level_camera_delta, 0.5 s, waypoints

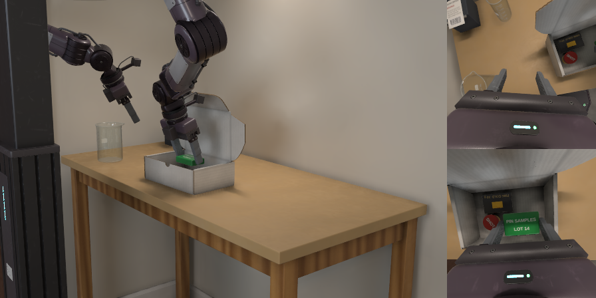R -96 364 1588, 26 94 23, 67 0 -74, 74. L -282 272 1776, 38 87 33, 34 20 -92, 64. Base. Camera 450, 0 21 98, 100 0 0

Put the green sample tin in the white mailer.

R503563500500500500492 L500500500500500500500 B500500500
